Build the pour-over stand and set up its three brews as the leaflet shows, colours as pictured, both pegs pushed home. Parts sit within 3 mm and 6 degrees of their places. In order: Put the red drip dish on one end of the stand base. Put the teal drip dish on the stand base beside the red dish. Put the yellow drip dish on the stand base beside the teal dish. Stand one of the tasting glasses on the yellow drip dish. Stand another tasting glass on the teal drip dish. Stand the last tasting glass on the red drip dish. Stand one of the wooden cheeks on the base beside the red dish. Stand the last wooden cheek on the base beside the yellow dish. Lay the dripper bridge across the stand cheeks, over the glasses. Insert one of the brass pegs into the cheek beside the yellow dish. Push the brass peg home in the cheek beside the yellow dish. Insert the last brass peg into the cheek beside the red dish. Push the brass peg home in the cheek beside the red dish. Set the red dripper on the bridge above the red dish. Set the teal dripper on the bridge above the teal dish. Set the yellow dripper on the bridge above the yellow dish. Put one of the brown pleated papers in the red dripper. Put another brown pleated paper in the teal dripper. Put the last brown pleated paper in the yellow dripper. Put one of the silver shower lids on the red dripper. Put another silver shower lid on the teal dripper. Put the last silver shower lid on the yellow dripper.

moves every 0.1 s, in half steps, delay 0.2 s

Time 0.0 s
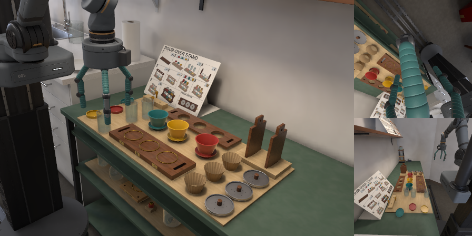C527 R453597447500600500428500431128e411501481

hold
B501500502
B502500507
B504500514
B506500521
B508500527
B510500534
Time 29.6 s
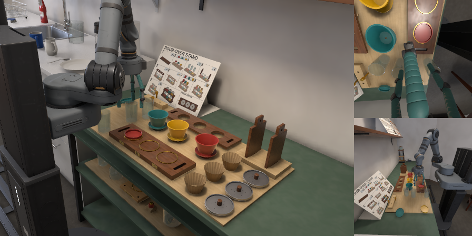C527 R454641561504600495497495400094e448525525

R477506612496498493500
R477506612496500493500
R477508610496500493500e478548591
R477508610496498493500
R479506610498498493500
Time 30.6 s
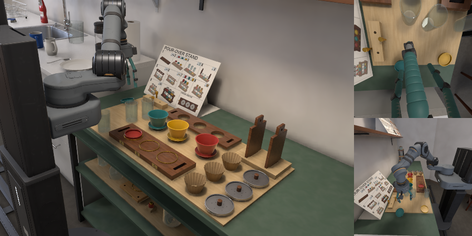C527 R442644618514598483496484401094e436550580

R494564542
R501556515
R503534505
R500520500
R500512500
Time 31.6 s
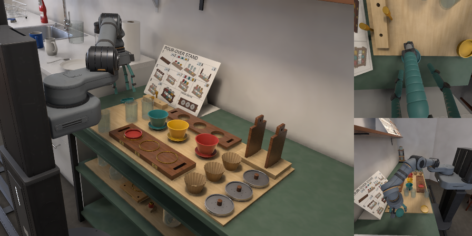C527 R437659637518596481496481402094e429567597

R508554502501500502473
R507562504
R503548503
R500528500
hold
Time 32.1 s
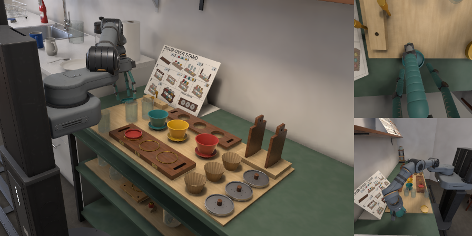C527 R439669638517597481496481402083e430573598

hold
R500466500
R500432500500500500494
R501404494e504444483
R506396485
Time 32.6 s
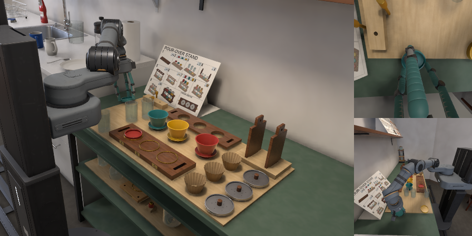C527 R439667638517597482496482402072e430573598

R512402466498502500500
R520416445
R525438422501500502500
R529462406503500505500
R533484397504502507500
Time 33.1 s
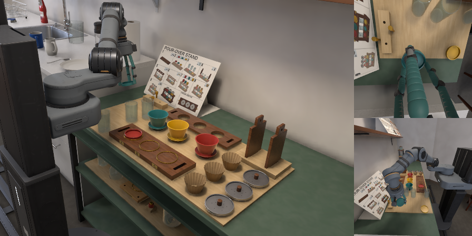C527 R441644631517597482496483402072e433555588

R533498397502502507500
R531504397502500507500
R531504397503500505500
R534502395503500505500
R533502397503500505500
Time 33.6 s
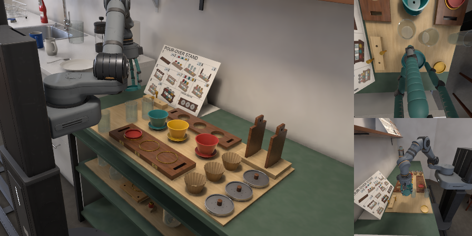C527 R451640602512599488497488401072e443540563

R533502397502502507500
R531504397503502505500
R531504397503500505500
R533502397503500505500
R533502397503500505500e514482417
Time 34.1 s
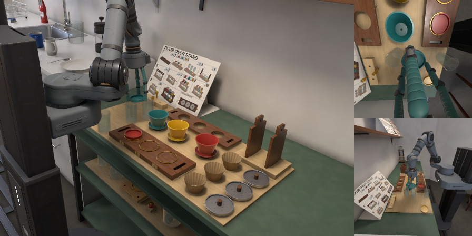C527 R459641577509599492497492400072e450530538

R533504397503500505500e512482416
R531502397503500505500e512486425
R533502399503502505500e510488424
R533504397503502505500e511490429
R534504395503500505500
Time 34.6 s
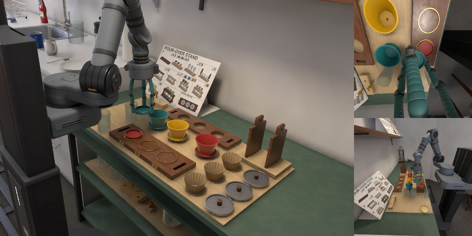C527 R469642547504600497498497400072e454524516

R533510397503500505500
R531520407503500505500
R522542433
R511560464
R503554486
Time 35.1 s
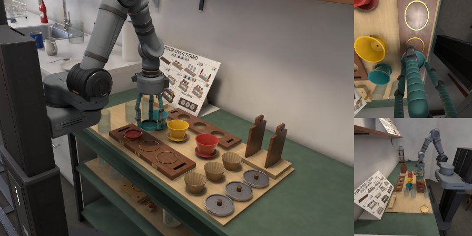C527 R478646521499600501497501400072e458522498

R500534498
R500518500
R500510500
hold
R500502502
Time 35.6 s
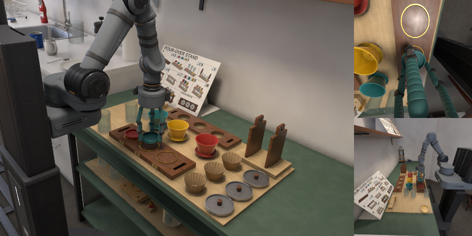C527 R479657518499600500498500400072e464528502

hold
hold
hold
R494522499
R490540498
R492538498
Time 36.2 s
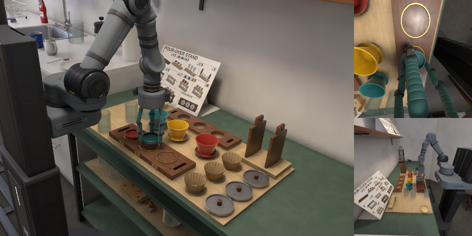C527 R479657518499600500497500400072e465529502

R498524500
R500510500
R500502500
hold
hold
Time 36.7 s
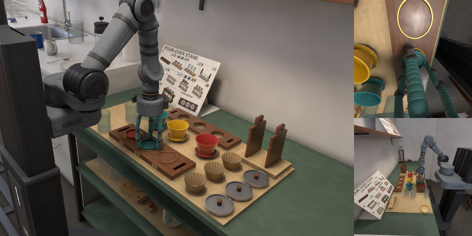C527 R478665518499600500497500400072e468534507

R500500500500500500513
hold
hold
hold
hold
hold
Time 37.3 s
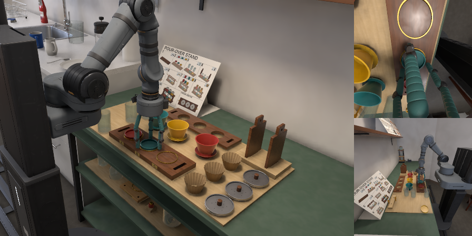C527 R478665518499600500497500400085e468534507

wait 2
R500468500
R497434505500500500509
R481420520e440446461
R462426536500498500500e431460469
R443448556500496500500
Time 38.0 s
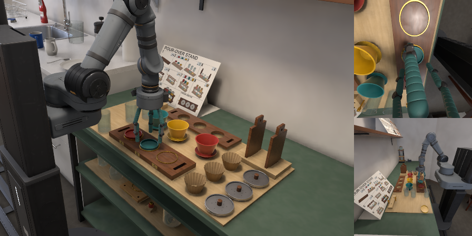C527 R477656519499600501497500400087e464529503

R432472570500494500500
R428488577500494502500
R425492579500494502500
R421492578
R421492578501496502500
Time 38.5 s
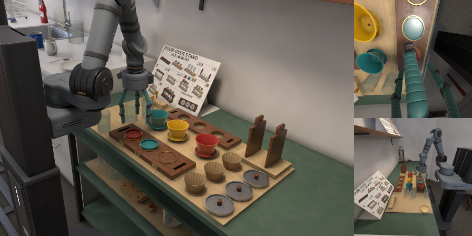C527 R461646535500600500502500400094e450522504

R423492578501494502500
R423494578501494502500
R424494576501494502500
R424492576501494502500
R424492576500494502500
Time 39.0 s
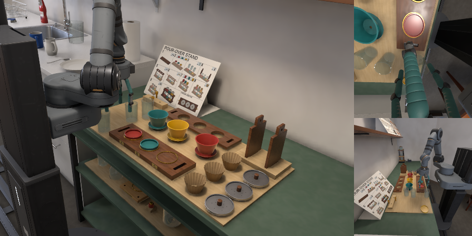C527 R440644555500600500506500400094e442524517

R426494577500494500500
R426494577502494500500
R426492577
R426492575501496502500
R429496573502494500500
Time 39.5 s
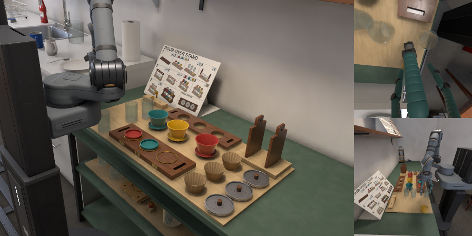C527 R420641575500600500511500401094e434528532

R442508562502494500500e468534548
R456522545
R476528521
R492526506
R502518500
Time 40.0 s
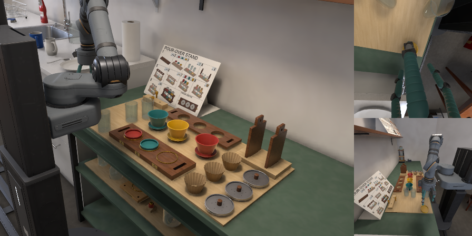C527 R404644591500600500515500401094e425536547

R502512499
R500506500
hold
hold
hold
